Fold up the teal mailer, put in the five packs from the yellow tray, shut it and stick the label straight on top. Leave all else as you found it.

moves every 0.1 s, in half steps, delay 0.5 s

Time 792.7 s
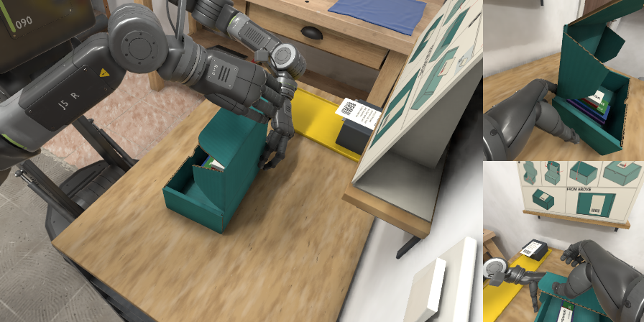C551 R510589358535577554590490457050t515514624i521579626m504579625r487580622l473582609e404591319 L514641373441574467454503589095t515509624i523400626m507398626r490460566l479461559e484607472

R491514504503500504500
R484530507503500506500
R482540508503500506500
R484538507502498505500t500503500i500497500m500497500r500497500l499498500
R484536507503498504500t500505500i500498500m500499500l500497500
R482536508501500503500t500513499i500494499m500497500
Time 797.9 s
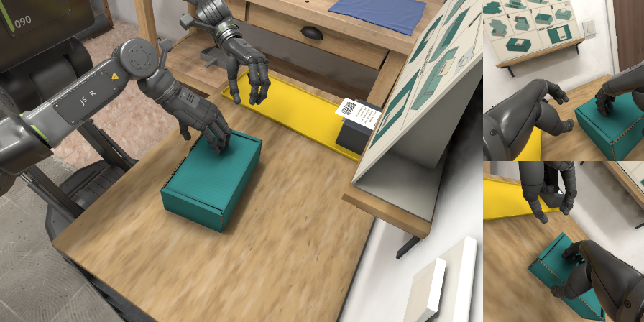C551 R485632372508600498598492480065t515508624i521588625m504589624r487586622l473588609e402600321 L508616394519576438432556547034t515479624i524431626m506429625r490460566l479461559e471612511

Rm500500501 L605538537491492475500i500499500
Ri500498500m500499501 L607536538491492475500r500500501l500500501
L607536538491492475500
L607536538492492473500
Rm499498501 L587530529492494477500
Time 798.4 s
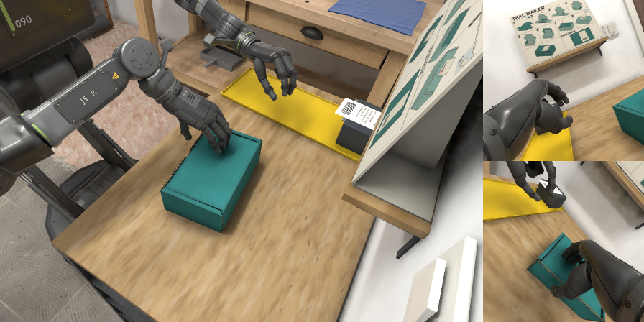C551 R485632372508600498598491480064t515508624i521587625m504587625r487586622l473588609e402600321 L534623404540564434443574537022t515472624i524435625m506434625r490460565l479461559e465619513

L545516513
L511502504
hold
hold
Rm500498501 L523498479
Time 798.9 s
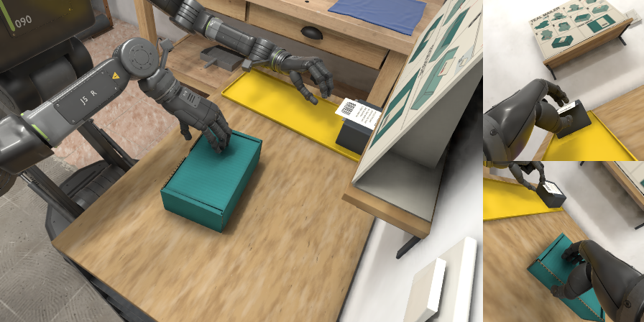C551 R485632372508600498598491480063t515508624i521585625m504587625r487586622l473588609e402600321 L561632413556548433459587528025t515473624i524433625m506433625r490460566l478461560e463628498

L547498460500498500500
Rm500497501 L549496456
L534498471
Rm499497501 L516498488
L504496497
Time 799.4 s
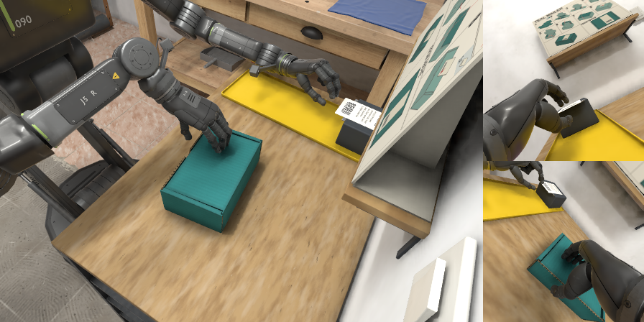C551 R485632372508600498598491480063t515508624i521585625m504587625r487586622l473588609e402600321 L565633413557547433460588527026t515473624i524433625m506433625r490460566l478461560e465628495

hold
Lt500496500i500503500m500503500
Lt500494500i500505500m500505500
Li500505500m500505500
Rm499497501 Lt500495500i500506500m500505500
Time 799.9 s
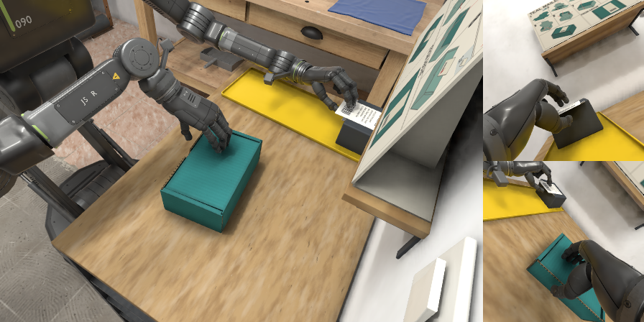C551 R486632372509600498598491480062t515508624i521585625m504586625r487586622l473588609e402600321 L573633406558547433460588527026t515473624i524433625m506433625r490460566l478461560e471625485

Lt500495500i500505500m500505500
Rm499496501 Li500506500m500505500
Lt500495500i500506500m500505500
Lt500495500i500506500m500505500
Rm500496500 Lt500495500i500506500m500506500
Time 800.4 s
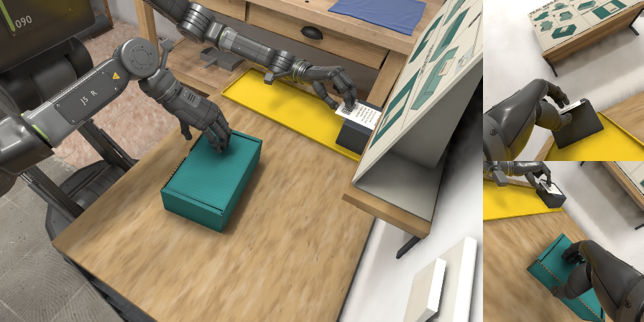C551 R485632372509600498598491480063t515508624i521585625m504586625r487586622l473588609e402600321 L573632406558547433460588527014t515468625i524438626m506438625r490460566l478461560e471625485

Lt500495500m500501500
Lt500495498i499503498m499503498r500500499l501500499
Lt501489495i498505497m499505496r500500497l501500498
Lt502485494i498507496m499508496l501500497
Lt502487495i498508497r500500497
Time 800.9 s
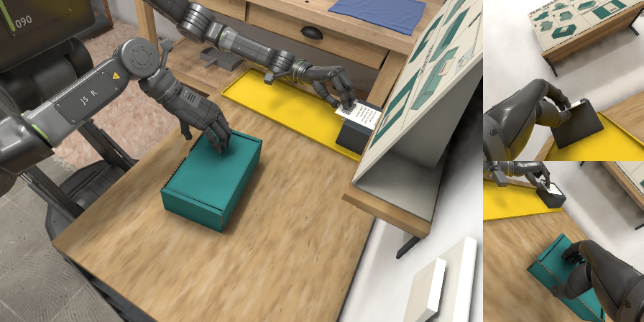C551 R486632372509600498598491480062t515508624i521585625m504586626r487586622l473588609e402600321 L572632406558547433460588527001t515462625i524446626m507445626r490460566l478461560e471625485

L498498499t502488496r500500497l500500497
L498488499r500500497
L498476499r500500497l500500498
L495452502r500500497l501499498
L488430505i498508497l501499498
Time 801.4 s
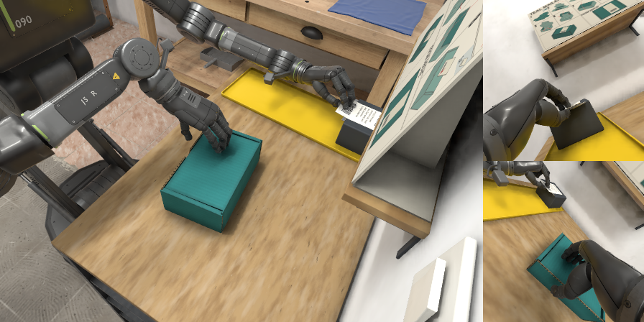C551 R486632372509600498598491480062t515508624i521585625m504586625r487586622l473588609e402600321 L573632406558547433460588527000t515459624i524447625m506445625r490460563l479461557e471625485

L486408508r500499497l500499498
L485406506
L491434504
Lr499499499l500499498
Rm499496501
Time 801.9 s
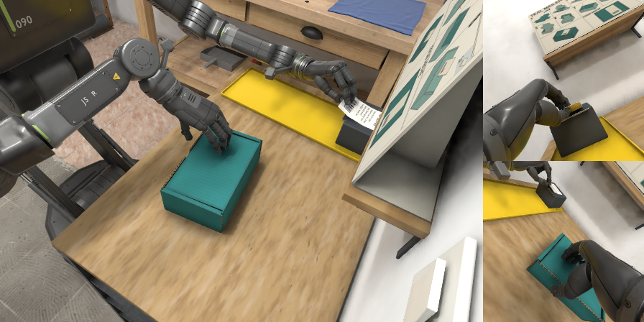C551 R486632372508600498598491480062t515508624i521585625m504585625r487586622l473588609e402600321 L572624407558547433460588527000t515458624i523448625m506447625r490460559l479460554e472622489

hold
Lt501488496r500498499
R495490497500486504500t500505500i500494500m500493500r500494500l499495500 L483492481501498498500
R495456497496462507500t500511500i500488500m500489500r500489500l499489500 L462482449501496498500
R502430483493442505500t500512500i500488500m501488500r500488500l500489500 L434480429500496500500
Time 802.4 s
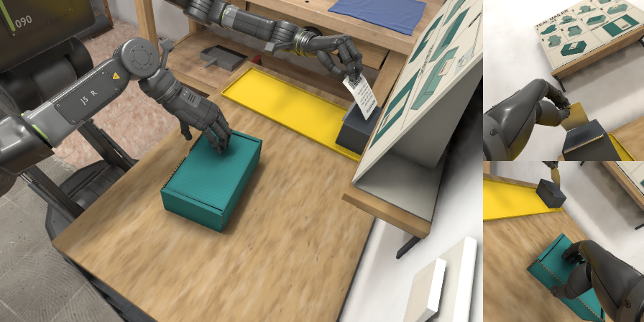C551 R486632372508600498598491480062t515508624i521585625m504586625r487586622l473588609e402600321 L571612408558547433460587527000t515458624i523448625m506447625r490459557l478458551e475617496

R508428461492434502500t500511500i500490500r500489500l500490500 L415486435500496500500
R513452439494432503500t500504500m500495500r500495500l500496500 L403496444500494500500e461550483
R517480423494432503500t500503500m500496500r500497500l500496500 L400498449500494500500e459552480
R522500414494432503500t499500500i501500500m500499500r500499500 L403500449500494500500e458550472
R522508411493432501500t500507498i500496499m500498499 L404502450500496500500
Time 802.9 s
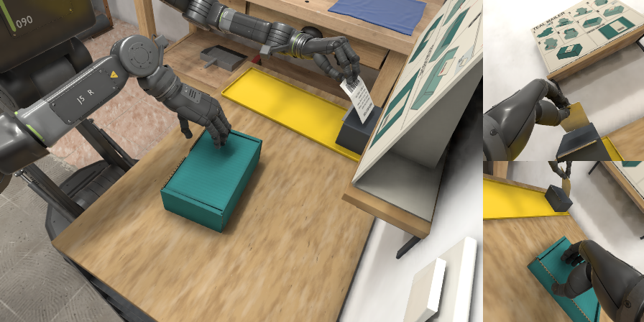C551 R485625371506600496600494503044t515516625i521575625m504576625r487576622l472578609e401594318 L564609400559547434460588526000t515458624i523448625m506447625r490457556l478458551e473620493

R522508411493432501500t500502500i500499500m500499500 L403500449500496500500
R522508411492432502500t500505499i500498499m500498499 L402500450500496500500
R516504434493446501500t501510498i500496499m500496499 L402500450500494500500
R507502467496470500500t500499500i500501500m500501500 L404500451500494500500e442538448
R499500493m500501501 L402500450498496499500e441534445
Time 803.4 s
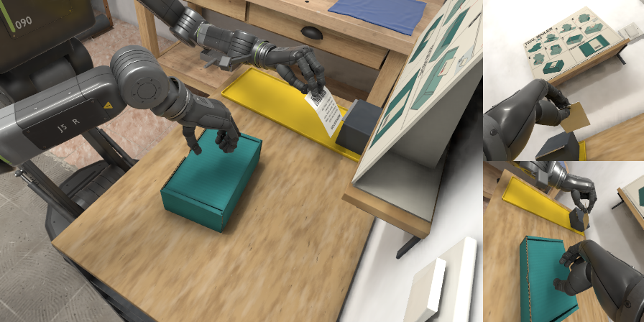C551 R490621352506600494581499559032t515523624i521569625m504570625r487570622l473572610e398587313 L540610386562547437458587525000t515458624i523448625m506447625r490457556l478458551e462633487

Rm500502501 L402498450499496497500e451524452
L401502448500494500500e471512461
L403500449500494500500e495500468
L404500451500496500500e510494469
L405500452500496500500e500496459
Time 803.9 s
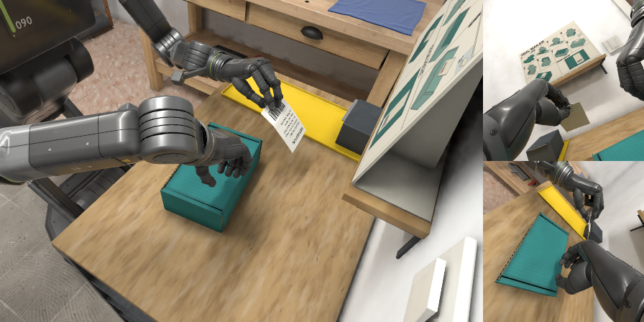C551 R494622338507599492554503584026t515527624i521568625m504569625r487570622l473572610e404585317 L515610374565547440457588522000t515458624i523448625m506447625r490457556l478458551e448643475

L423500462500496500500e486500460
L459500480
hold
L501498503
hold
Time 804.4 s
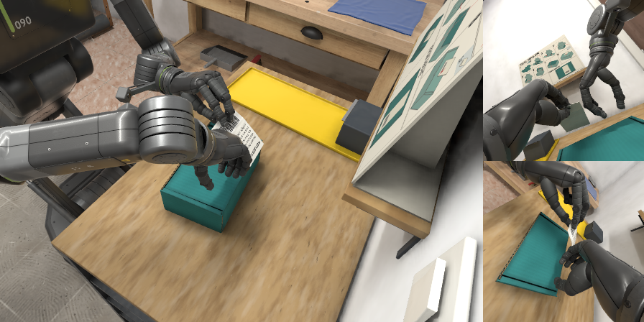C551 R494622338507599492554503584030t515524624i521569625m504569625r487570622l473572610e404585317 L491610361568547443456588520000t515458624i523448625m506447625r490457556l478458551e445644465

hold
hold
R498496504
L500500504
hold
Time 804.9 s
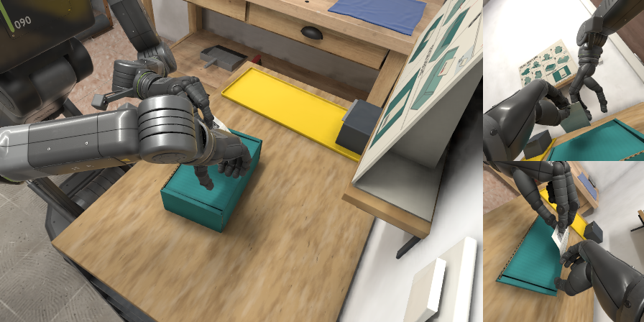C551 R494622338507599492554503584030t515524624i521569625m504569625r487570622l473572610e404585317 L486611359568547444456588520000t515458624i523448625m506447625r490457556l478458551e443645462

hold
hold
L498534504
L495568504
L486578508
L480560512e478512527
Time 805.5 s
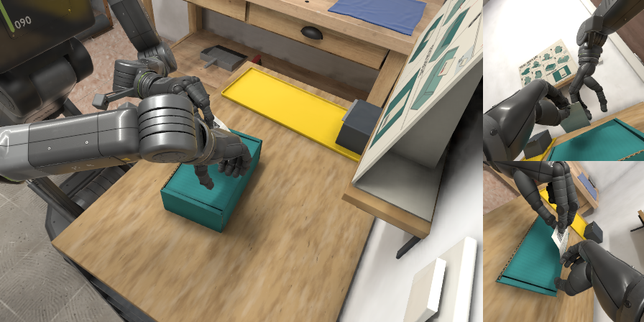C551 R494622338507599492554503584030t515524624i521569625m504569625r487570622l473572610e404585317 L486611359568547444456588520000t515458624i523448625m506447625r490457556l478458551e443645463

L481546510
L487534507
L494518503
hold
Lt500489496i498508497
hold
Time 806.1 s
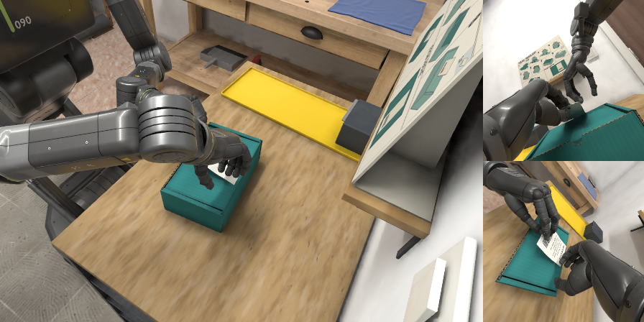C551 R493622338507599492554503584030t515524624i521569625m504569625r487570622l473572610e404585317 L483626361568547444456588520000t515458624i523448625m506447625r490457556l478458551e437648469

hold
hold
R505506532 L498498499500498500500
R515516561 L498498499500496500500
R518524579 L496498498500496500500
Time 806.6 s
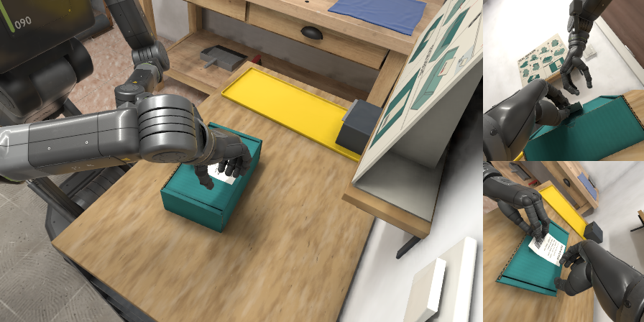C551 R494622338507599492555503584030t515524624i521569625m504569625r487570622l473572610e404585317 L482629361568547444456588520000t515458624i523448625m506447625r490457556l478458551e436648470

R518524571 L498498499500496500500
R511524547
R503524520
R498524504
R497524501
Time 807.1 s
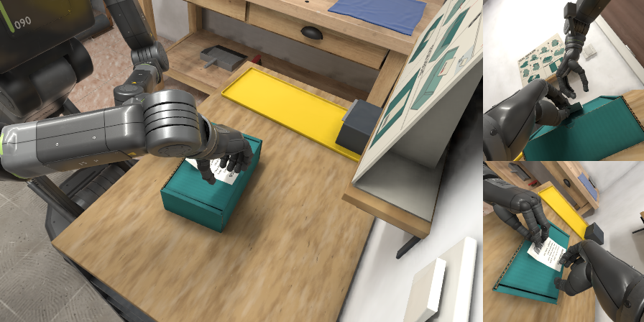C551 R496624346507599492554503584030t515524624i521569625m504569625r487570622l473572610e407587320 L482629360569547445456588519000t514458624i523448625m506447625r490457556l478458551e435648469

R498522499e498504499
R498526499i500502501 Lt501492497i499507497m500504498
R497526496 L500498500t500497499i500502499m500501499
Ri501504502 L500496500t500501500i500499500m500499500
L503494499t500501500i500498500m500498500
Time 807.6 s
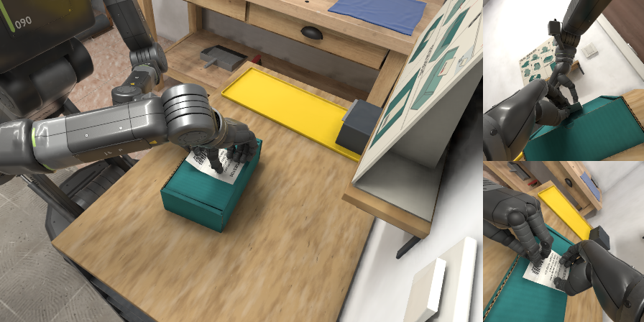C551 R498631354508599492554503584029t515524624i521568625m504569625r487570622l473572610e408591323 L482629360570547446455588519000t514458624i523448626m506447625r490457556l478458551e435648468

Rt501505500i500502501m500499500 L503494499t500502500i500498500m500498500
Rt501509498i500499500 L503494499t500502500i499497500m500497500
Rt501510498m500498499 L503494499t500506500i499493500m500494500r500501501l500501501
Rt501507499 L505494498t501512500i500489500m500490501r500501502
Rt500500501i500501501m500501500 L503494499t501513500r500502506l500501504
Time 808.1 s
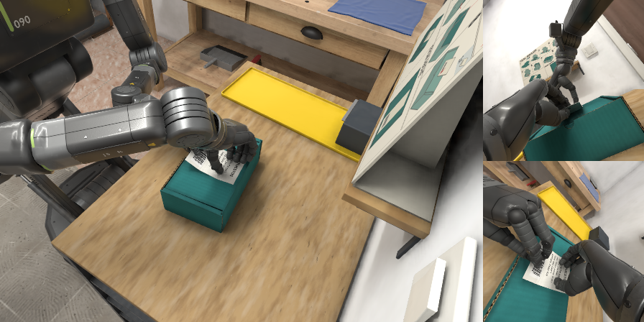C551 R498631354509599493555501584028t515524624i521566624m504568625r487570622l473572610e408590323 L482629360570547446456588519000t514460624i523447626m506446625r490457556l478458551e435648468

Rt500497501i500502502 L489496503t501511499r500501504l500501504
Rt500496501i500503502m500502501 L474498511t500507499l501501506
Rt500495501 L462498515500500500500r500502503
Ri500506502 L459496516t502502500r500502503l501501504
Rt497496501 L467496509t502500500r500501503l500500502
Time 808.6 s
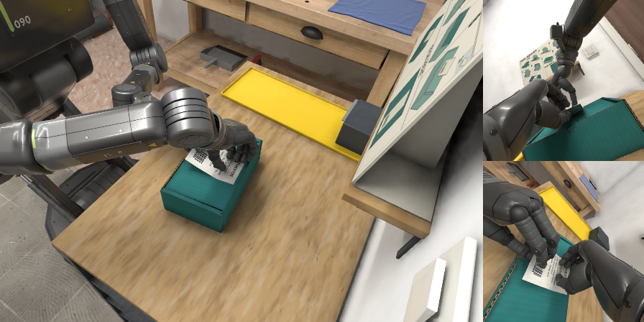C551 R498631354509599493554501584018t515532622i521564623m504566624r487570622l473572610e408591323 L482628360570547446456588519011t515466624i523440625m506440625r490458557l478459551e435648467

Lr500500502
Lt501497500l500500501
Rt497496501 Lt500496501r500499501
L503502499r500499501
Rt497495501 L496500503
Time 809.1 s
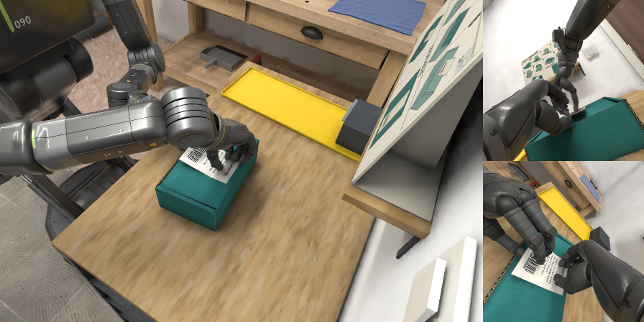C551 R497631354508599493554502584020t519530623i521562623m504567624r487570622l473572610e408590323 L478628363571546447456588518026t514476624i523435625m506435626r490461563l479461559e432649469

L482498508t500498500e495502509
R499512493 L470488513
R499488493m500502501 L465472517
R480474503 L476466530
R446472523i500504501 L501472556
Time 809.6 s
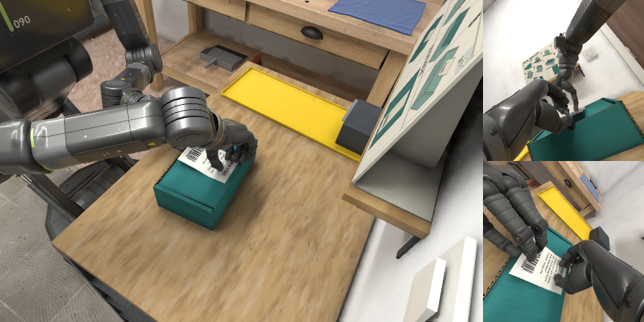C551 R497631354508599493555502584020t518530623i520562623m504568625r487570622l473572610e408590323 L475627363570547446456588519023t515473625i523435625m506435626r490460565l478461560e431650470

R434492528t500499500 L519478577
R458516518 L524482584e523488579
R487530507 L526482585e525484582
R501532503 L530484583e523480583
R502522501 L530486583e520476584
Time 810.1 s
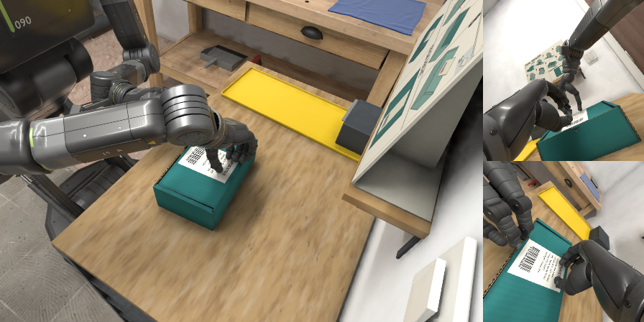C551 R495628354507599492555503584028t515525624i521568625m504569625r487570622l473572610e405590319 L469622368570547446455587519022t516472625i523435625m506435626r490460566l478461560e428651475

R499520497 L531486581e519470586
Ri501504502 L523488563e514472570
Ri501505502 L513492530
R498508495i501506502
R498486495i501507502
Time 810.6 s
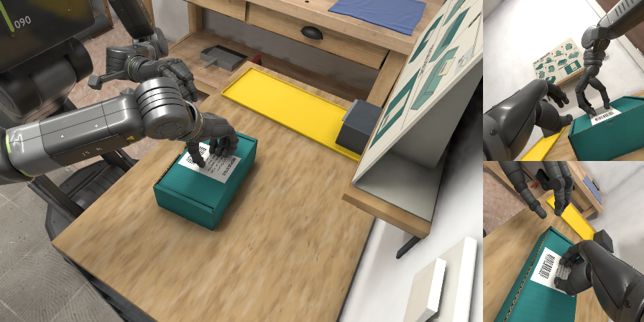C551 R488631358508599492554502584028t515525624i521566624m504569626r487570622l473572610e401593317 L476618389570547446456588519022t516472625i523435625m506435626r490460566l478461560e434646496

R481474505i501507502
R451472523i500503500 L500498500
R441492524i499498499e464498473
R463516514
R489530503
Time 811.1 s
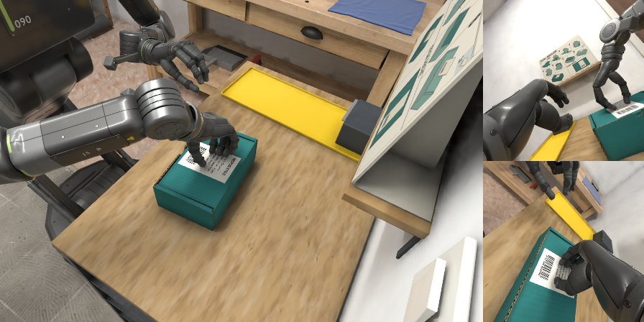C551 R488631358508599492555502584028t515525624i521567625m504569626r487570622l473572610e401592317 L480616400570547446456588519022t516472625i523435625m506435626r490460566l478461560e436642505

R500532500i500499500
R502522501
R499518497
hold
Ri501503501
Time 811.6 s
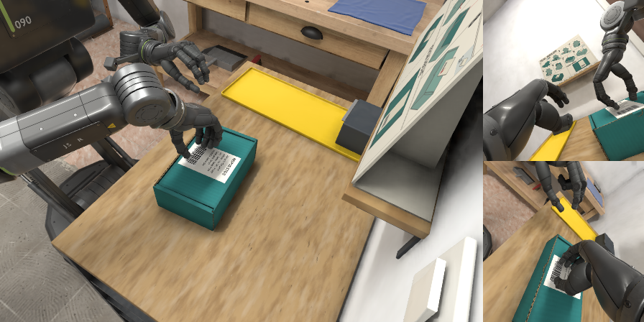C551 R480630361508599491555503584030t515525624i521570625m504569626r487570622l473572610e396593313 L480616400570547446456588519022t516472625i523435625m506435626r490460566l478461560e436642505

R497498494i501504502
R496460491
R487436474503504499500i501503501
R473436446509510491500i500499500
R458458427516516488500i500499499
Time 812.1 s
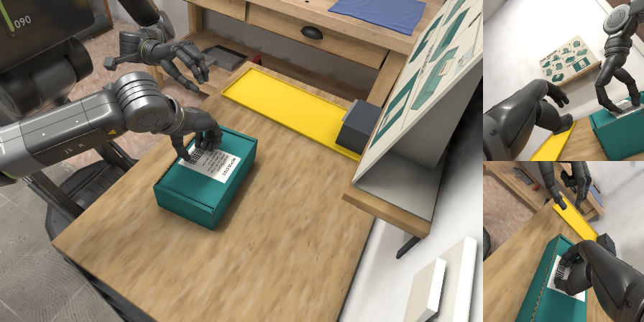C551 R480631362509599493555501584028t515525624i521567625m504569626r487570622l473572610e395594313 L480616400570547446456588519022t516472625i523435625m506435626r490460566l478461560e436642505

R452464417518518485500i499498499e405502457
R454466418518518485500e404500463
R456464419518516485500e407498469
R456466419518516487500
R456464419518518487500
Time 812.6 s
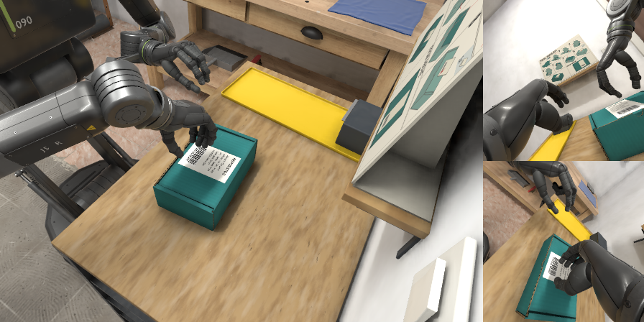C551 R475620353512599497560495580030t515525624i521570626m504569626r487570622l473572610e387591308 L480616400570547446456588519022t516472625i523435625m506435626r490460566l478461560e436642505

R466472438515514490500
R481486469508508493500
R497496494
hold
hold
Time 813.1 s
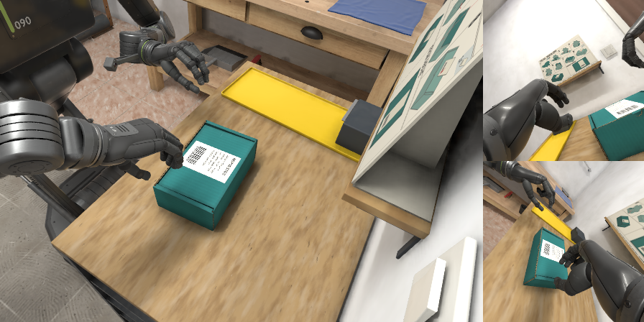C551 R464612332526596510569474568029t515525624i521569625m504569626r487570622l473572610e363591301 L480616399570547446456588519022t516472625i523435625m506435626r490460566l478461560e436643505

hold
hold
R502500501
hold
hold
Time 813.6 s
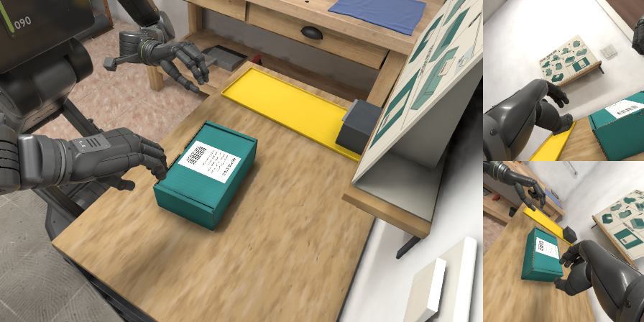C551 R462610328529595513570470564029t515525624i521569625m504569626r487570622l473572610e359591300 L480616399570547446456588519022t516472625i523435625m506435626r490460566l478461560e436643505

R502500501
hold
hold
hold
hold
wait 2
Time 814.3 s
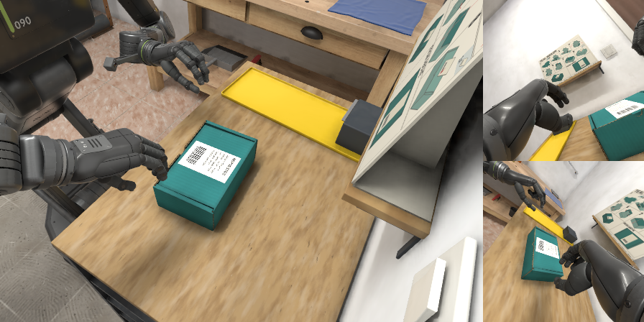C551 R462610328529595513571470564029t515525624i521569625m504569626r487570622l473572610e359591300 L480616399570547446456588519022t516472625i523435625m506435626r490460566l478461560e436643505

hold
hold
hold
hold
hold
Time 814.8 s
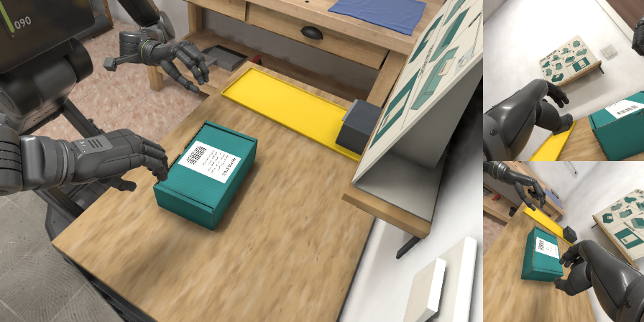C551 R462610328529595513571470564029t515525624i521569625m504569626r487570622l473572610e359591300 L480616399570547446456588519022t516472625i523435625m506435626r490460566l478461560e436643505

done
